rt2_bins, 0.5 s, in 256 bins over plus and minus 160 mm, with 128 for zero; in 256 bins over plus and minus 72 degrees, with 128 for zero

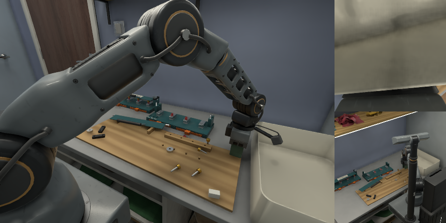R 520 -312 25, 0 0 -100, -100 6 0, 22. Base. Camera 11 -287 377, 81 42 -41, 46 -89 1

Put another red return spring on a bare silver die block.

0 128 128 128 128 128 128 233 128 128 128
